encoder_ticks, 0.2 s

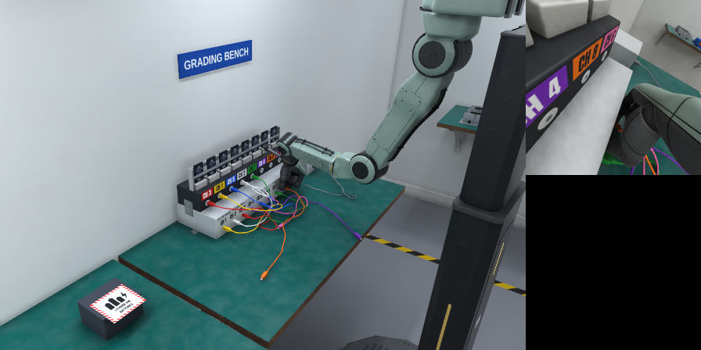R joints 3 18 74 -24 -82 88, 639 -99 21, 14 22 -97, 7 -97 -21, 1, tips 21 41 129, 24 68 132, 8 54 76, -14 51 67. Torso joints 753. Base. Camera -300 1133 860, 58 -68 -45, -75 -66 2
2087,2249,2894,1775,1116,3045,1,21,41,129,24,68,132,8,54,76,-14,51,67,753,0,0,2048

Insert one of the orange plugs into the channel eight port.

2085,2249,2895,1775,1114,3045,3,21,38,128,24,68,131,8,54,76,-14,51,67,753,0,0,2048
